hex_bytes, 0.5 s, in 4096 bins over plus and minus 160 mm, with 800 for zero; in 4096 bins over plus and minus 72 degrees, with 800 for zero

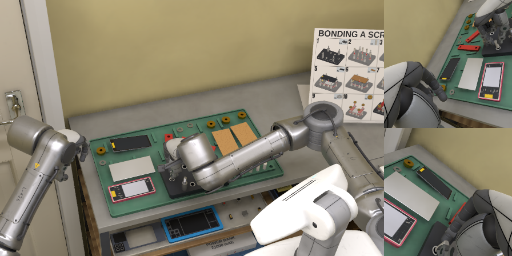R 2 1145 1010, -2 100 5, -33 -5 94, 0, tips 17 40 134, 17 60 135, 7 49 68, -11 47 60. L -248 1050 927, 0 100 0, -43 0 -90, 36, tips 13 -14 127, 16 -87 128, 7 -47 80, -11 -44 71. Base. Camera 2049, 3 69 72, 100 -5 0

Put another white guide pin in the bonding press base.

80380387B800800800FFF7F38007FF800800800800800800800800800800800800800800800A5F800800800800800800800800800800800800800800800
